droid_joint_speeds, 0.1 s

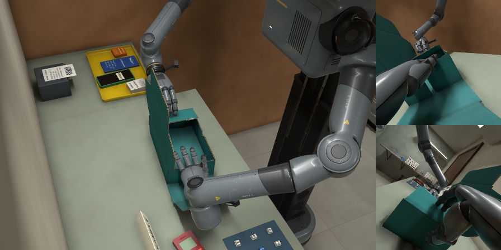R joints 25 66 -50 101 148 -42 -99, 450 -114 88, 9 58 -81, 11 80 59, 61, tips 17 7 124, 27 87 125, 6 83 124, -13 41 67. L joints 35 47 -55 71 134 -70 -94, 462 136 9, -22 -45 -86, 4 88 -47, 26, tips 56 -104 74, 33 -140 100, 6 -153 101, -22 -144 97. Torso joints 778. Base. Camera 837 774 979, -33 -63 -70, -91 42 5

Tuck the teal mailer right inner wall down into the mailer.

[0.56, 0.24, -0.62, 0.45, -0.72, 0.62, 0.92, 0.42, -0.005, -0.087, 0.011, 0.007, 0.037, 0.009, 0.000, 0.005, 0.010, 0.000, 0.000, 0.000, 0.00, 0.01, 0.00, 0.01, 0.00, 0.00, 0.00, 0.72, -0.008, -0.011, 0.000, 0.000, 0.000, 0.000, 0.000, 0.000, 0.000, -0.001, 0.003, 0.011, -0.002, 0.000, 0.000, 0.00]
